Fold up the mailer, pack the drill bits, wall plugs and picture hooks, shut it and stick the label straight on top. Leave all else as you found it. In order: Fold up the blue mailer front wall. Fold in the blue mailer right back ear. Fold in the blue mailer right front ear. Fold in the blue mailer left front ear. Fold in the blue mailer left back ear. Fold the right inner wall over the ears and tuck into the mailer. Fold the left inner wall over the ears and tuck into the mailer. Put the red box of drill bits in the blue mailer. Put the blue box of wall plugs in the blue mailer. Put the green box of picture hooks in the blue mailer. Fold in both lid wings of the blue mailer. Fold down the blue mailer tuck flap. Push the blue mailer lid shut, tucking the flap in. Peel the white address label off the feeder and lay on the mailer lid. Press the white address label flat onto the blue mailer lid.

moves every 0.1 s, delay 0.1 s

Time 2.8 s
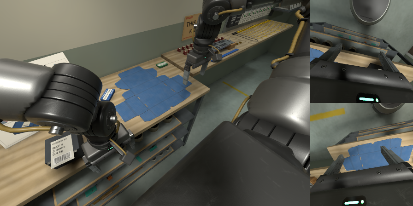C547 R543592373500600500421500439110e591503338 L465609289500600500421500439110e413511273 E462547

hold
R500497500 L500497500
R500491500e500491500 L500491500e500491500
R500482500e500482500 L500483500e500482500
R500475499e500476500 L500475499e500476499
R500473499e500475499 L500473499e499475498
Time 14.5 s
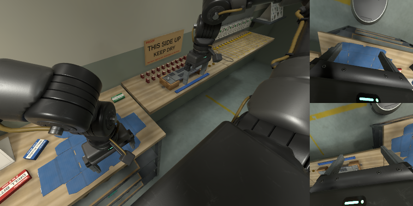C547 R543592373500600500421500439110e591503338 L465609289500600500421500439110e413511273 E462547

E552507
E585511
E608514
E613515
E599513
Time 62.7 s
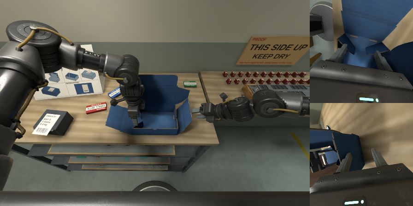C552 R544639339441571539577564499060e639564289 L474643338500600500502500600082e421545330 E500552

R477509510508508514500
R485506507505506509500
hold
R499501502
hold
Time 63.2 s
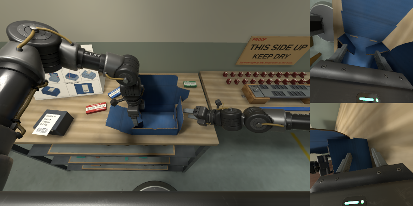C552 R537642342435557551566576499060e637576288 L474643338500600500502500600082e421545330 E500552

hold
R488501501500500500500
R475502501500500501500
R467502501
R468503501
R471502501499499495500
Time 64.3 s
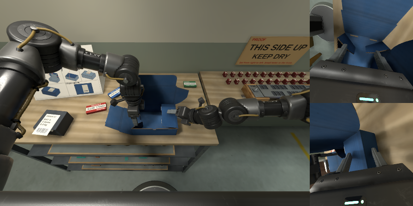C552 R520645343448569549579561499060e618575307 L474644338499600499502501600082e421545330 E500552

R493510499496498475500
R495511499495498476500
R496512499495499476500
R497513499495499477488e426481518
R501518498493499480500
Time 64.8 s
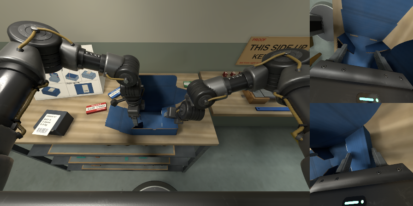C552 R519648342481588543598522499060e586559327 L474644338500600500502500600082e422545331 E500552

R505523497491500486468
R507521497493500493500
R508517498497500499490
R510511500499500501490
R514506501499500500471 L501505502501500499503
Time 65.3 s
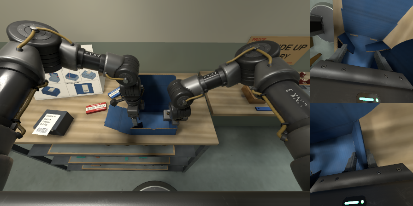C552 R521655341500594535600500499029e571558330 L474643338499600500502500600082e421545331 E500552

R513506501499500499500 L500504502
L498504502500499500504
L496504503
L494502503
L495502502
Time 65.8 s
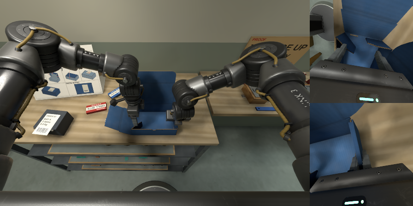C552 R524655340500594535600501499009e575558329 L473643338500600499501501600085e421545331 E500552

hold
hold
R504509503503500500507
R504510505507500500500
R504512507511500500507
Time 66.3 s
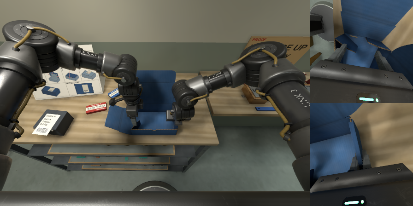C552 R524655340500594535600500499009e575558329 L473643338500600499501501600086e420545330 E500552

R503513507510501500507
R503514505
R503513503503501500500
R503514503
R503514503
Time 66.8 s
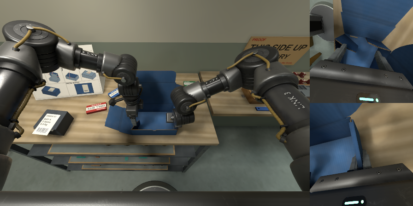C552 R525657342500589545600501499010e573561330 L472643338500600500501500600085e420545331 E500552

hold
hold
hold
R503508503503500499510 L500504502
R503502503503500499506 L501505502
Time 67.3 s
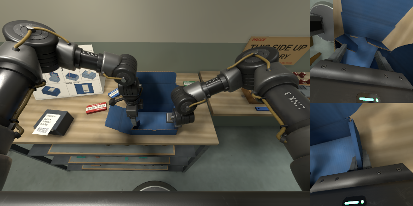C552 R525657342500590545600501499010e573561330 L473643338500600500501500600085e420545331 E500552

R503498504 L502507502
R503494504 L503507501
R502495503 L503507500
L501505500502500500486
L499495503
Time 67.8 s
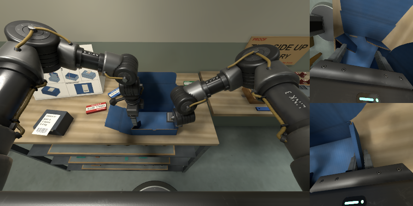C552 R525655342500589546600500499016e572560329 L473643338500600498502502600085e421545330 E500552

R501500501501500500485 L495483505503502499476
L485476501504510498500
L473476493506519497487
R500500499 L467480487508525496500
L465482485508527496490e450483483
